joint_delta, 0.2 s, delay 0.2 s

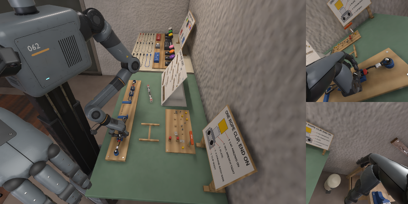R joints 26 50 7 138 54 -115 40, 477 -283 532, 0 0 -100, 100 0 0, 96, tips 17 -13 122, 29 106 123, 6 107 125, -18 107 121. L joints 23 32 -103 107 -9 -99 140, 271 67 40, 1 0 -100, -82 -57 -1, 8, tips 17 -29 107, 25 -63 109, 6 -44 70, -13 -41 61. Torso joints 865. Base. Camera 671 -300 794, -34 65 -68, 88 47 2

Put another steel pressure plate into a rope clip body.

L500507505521499486493503t500502500i500498500m500500504r500501503 B500500500
